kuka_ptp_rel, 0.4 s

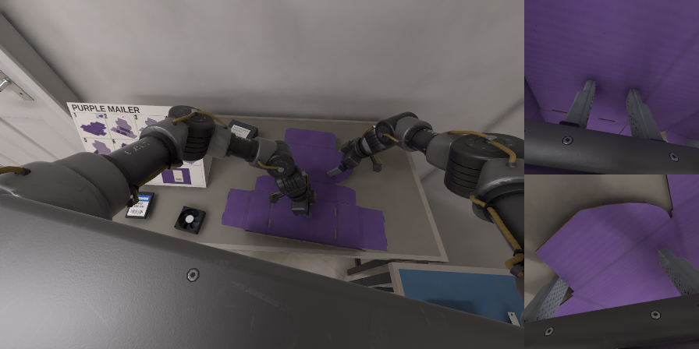R joints 70 14 -111 43 -39 21 56, 645 -156 832, 9 40 -91, -95 30 3, 110. L joints 61 4 -107 80 -40 -18 69, 432 -79 818, 3 -42 -90, 100 8 0, 39. Torso joints 871. Base. Camera 113 16 1550, 49 12 -86, 24 -97 0

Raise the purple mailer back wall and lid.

R: PTP_REL {A1 8.39, A2 9.03, A3 1.51, A4 21.85, A5 -4.75, A6 -6.29, A7 5.57}
L: PTP_REL {A1 -0.07, A2 -0.14, A3 -0.05, A4 -0.37, A5 0.06, A6 0.17, A7 -0.13}
L: GRIP(39.8)
